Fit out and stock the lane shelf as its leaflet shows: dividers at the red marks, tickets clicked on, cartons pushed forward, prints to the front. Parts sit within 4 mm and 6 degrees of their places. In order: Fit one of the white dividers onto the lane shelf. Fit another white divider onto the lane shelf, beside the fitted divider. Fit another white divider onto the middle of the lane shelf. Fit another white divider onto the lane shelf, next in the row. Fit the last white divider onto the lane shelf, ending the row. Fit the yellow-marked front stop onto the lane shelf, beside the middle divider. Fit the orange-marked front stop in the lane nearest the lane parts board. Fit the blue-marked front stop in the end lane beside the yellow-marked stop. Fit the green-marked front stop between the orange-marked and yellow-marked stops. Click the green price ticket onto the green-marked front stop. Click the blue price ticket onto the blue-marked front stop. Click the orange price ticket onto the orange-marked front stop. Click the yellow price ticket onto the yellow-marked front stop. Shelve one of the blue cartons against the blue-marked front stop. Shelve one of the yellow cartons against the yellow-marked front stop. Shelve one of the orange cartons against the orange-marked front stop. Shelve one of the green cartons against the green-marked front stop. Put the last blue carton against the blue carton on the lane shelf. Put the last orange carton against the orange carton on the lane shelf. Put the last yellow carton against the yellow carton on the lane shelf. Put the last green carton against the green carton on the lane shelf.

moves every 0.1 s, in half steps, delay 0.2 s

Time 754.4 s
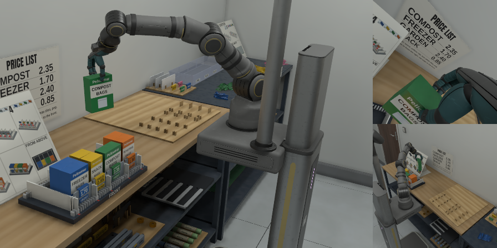C522 R435611614506600501426503568034t513516604i517562605m503562605e527573623

R518558382497462507500
R517552399498468506500
R514540421498476506500
R509526447498484504500
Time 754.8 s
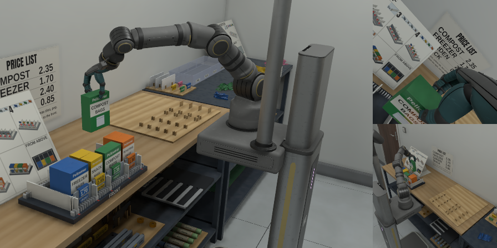C522 R437620594502600501414501551034t513516604i517562605m503562605e531573618

R506514472
hold
hold
hold
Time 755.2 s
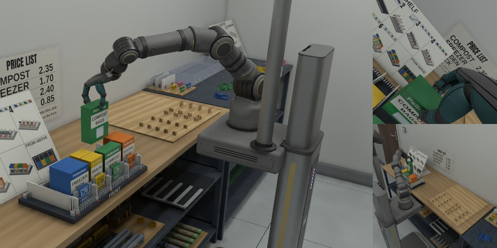C522 R438624587500600500411500545034t513516604i517562605m503562605e532574616

hold
R493508506494498493500
R486522512491498485500
R480542515489498480500
R478560517488498477500
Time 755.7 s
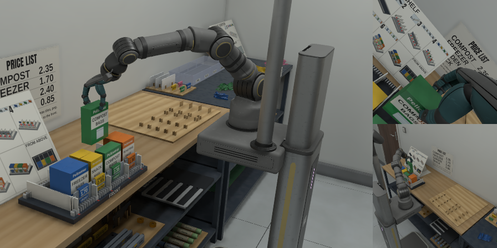C522 R437625587503600499410503544034t513516604i517562605m503562605e530575616

R484576511490498483500
R492582508
R500574504
R503558503
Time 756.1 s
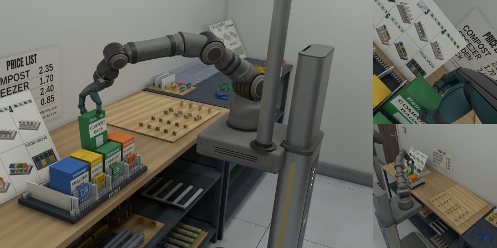C522 R435636589513599494411514543034t513516604i517562605m503562605e524580618

R504546502
R501540503
R499544502
R501554503
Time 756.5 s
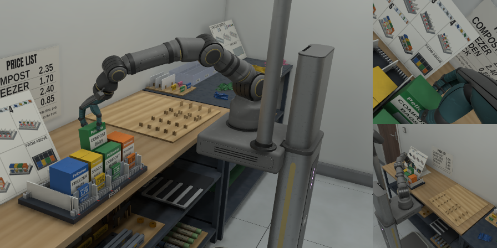C522 R435644589513599493411515543034t513516604i517562605m503562605e524581617

R502558501e498520484
R502556501
R504542500
R507530499
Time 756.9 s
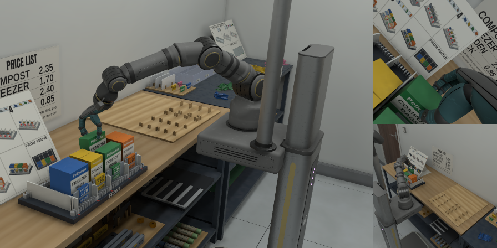C522 R435653589513599493411515543034t513516604i517562605m503562605e524584615

R509518499
R509512499
hold
hold
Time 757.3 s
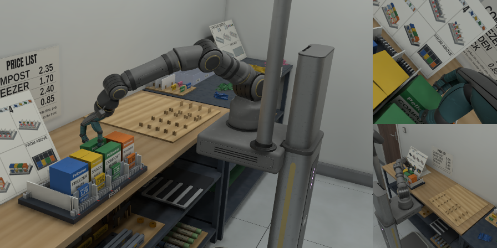C522 R436657588513599493411515543034t513516604i517562605m503562605e524585614

R502500501
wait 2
R499502502t500512498i500492499m501495499
Rt501500500i500500501m500499500
Rt500499500i500501500m500501500
Rt500499500i500502500m500502500
Rt500499500i500502499m500503500
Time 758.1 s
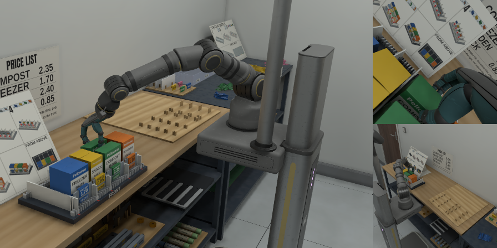C522 R437658588513599493411515543037t513513604i518563606m503562605e524585614

Rt500498500i500503500m500503500
R501498503t500493500i500507500m500507500
Rt500495500
Rt500496500
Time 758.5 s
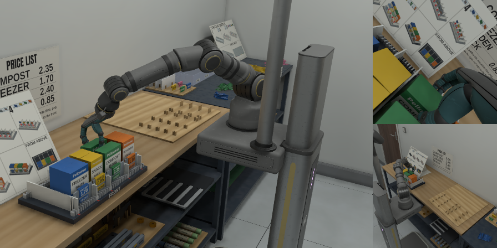C522 R437658588513599493411515543042t513511604i518566605m503566605e524585614

Rt500499500
R501492503
R501482503
R501468503
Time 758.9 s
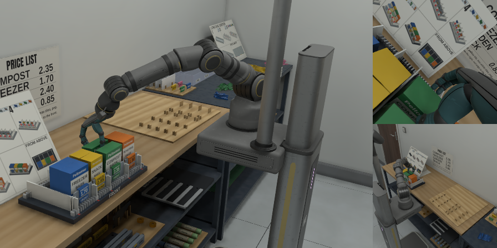C522 R437658588513599493411515543051t513507604i518571605m503571605e524585614

R499456502
R499450502
R499450502
R501460503
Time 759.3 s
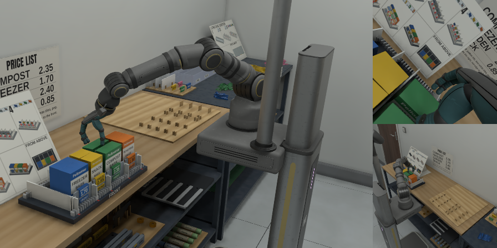C522 R437653588513599493411515543052t513507604i518571605m503571605e525583614

hold
hold
hold
hold
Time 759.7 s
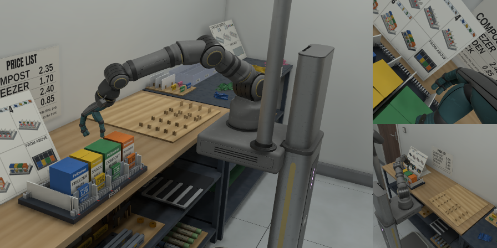C522 R437648588513599493411515543052t513507604i518571605m503571605e525581615

hold
R511488496t500495500i500506500m500506500
R524476489t500489500i500511500m500511500
R546456478i500511500m500511500
R566438472
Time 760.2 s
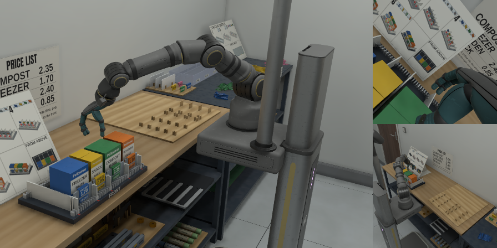C522 R437647588513599493411515543057t513505605i518574606m503574605e526580615

R586420463
R597408457t500499500
R600410456
R591416461
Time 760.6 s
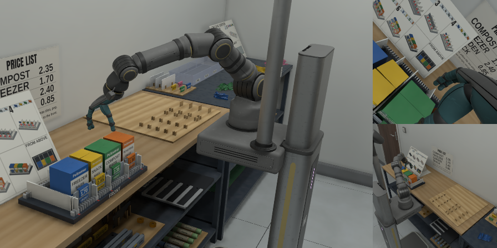C522 R447637583513599493411515543075t513496604i518583605m503583605e535572615

R572432470
R553450479
R532470487
hold
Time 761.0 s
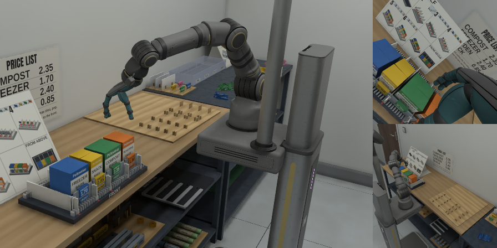C522 R461625577513599493411514543075t513495604i518583605m503583605e544566617

hold
hold
hold
hold
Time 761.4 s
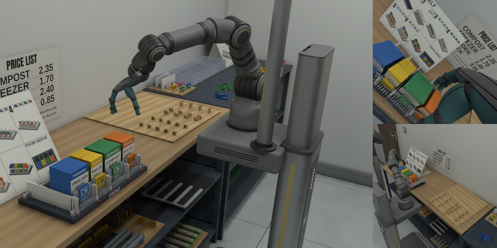C522 R464622575513599493411515543075t513495604i518583605m503583605e545565617

hold
hold
hold
hold
